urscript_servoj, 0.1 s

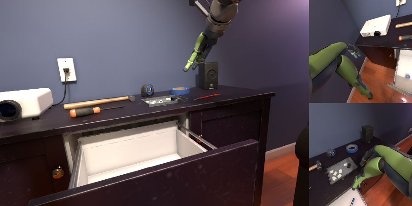R joints 105 47 104 128 -115 82 140, 498 -588 949, 54 -5 -84, -9 -100 0, 44, tips 16 -1 145, 15 83 144, 7 33 81. L joints -45 38 -14 79 -37 48 50, 669 -69 1055, 0 0 -100, -100 0 0, 118, tips 15 27 141, 23 -110 144, 6 -110 144. Torso joints 368. Camera 364 0 965, 43 -87 -23, -90 -42 -7
servoj([1.8317, 0.8184, 1.8218, 2.2307, -2.0017, 1.4240, 2.4439]) # right
rq_move(160) # right
set_thumb([0.016, -0.001, 0.145]) # right
set_index([0.015, 0.083, 0.144]) # right
set_middle([0.007, 0.033, 0.081]) # right
servoj([-0.7873, 0.6570, -0.2436, 1.3839, -0.6483, 0.8329, 0.8806]) # left
rq_move(0) # left
set_thumb([0.015, 0.027, 0.141]) # left
set_index([0.023, -0.110, 0.144]) # left
set_middle([0.006, -0.110, 0.144]) # left
set_torso([0.368])

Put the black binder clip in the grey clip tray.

servoj([1.8409, 0.8140, 1.8404, 2.2382, -1.9840, 1.4294, 2.4410]) # right
rq_move(156) # right
set_thumb([0.016, -0.002, 0.145]) # right
set_index([0.015, 0.084, 0.144]) # right
servoj([-0.7878, 0.6571, -0.2441, 1.3843, -0.6491, 0.8319, 0.8816]) # left
